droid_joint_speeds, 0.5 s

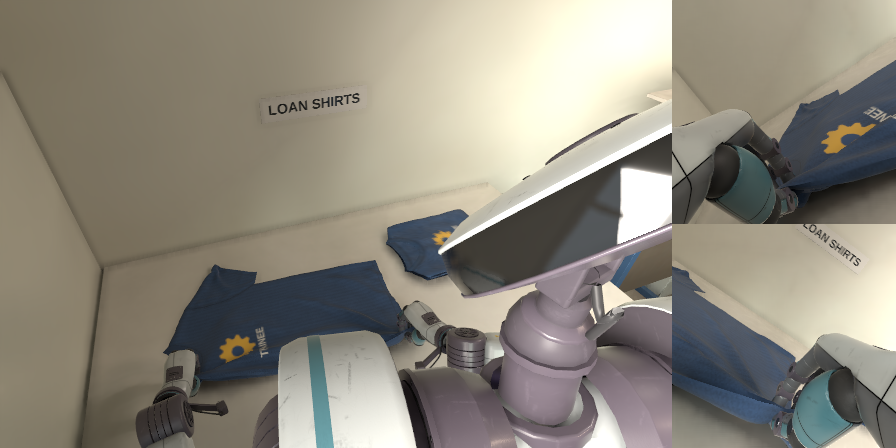R joints 48 49 -80 127 -17 -67 81, 529 -66 49, 37 8 -93, 91 19 38, 1, tips 24 50 151, 33 72 154, 6 71 153. L joints -11 13 30 124 31 -48 -7, 462 496 50, 37 7 -93, -91 -19 -38, 2, tips 24 -49 152, 33 -72 155, 7 -70 154. Torso joints 538. Base. Camera -130 212 959, 78 -10 -62, -13 -99 -1

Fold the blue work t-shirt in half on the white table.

[-0.05, 0.02, -0.02, 0.01, -0.07, 0.00, 0.04, 1.00, 0.000, 0.000, 0.000, 0.000, 0.000, 0.000, 0.001, -0.003, -0.001, -0.07, -0.03, 0.00, 0.00, 0.03, 0.07, -0.04, 1.00, 0.000, 0.000, 0.000, 0.000, 0.000, 0.000, 0.000, 0.000, 0.000, -0.002, 0.000, 0.000, 0.000]
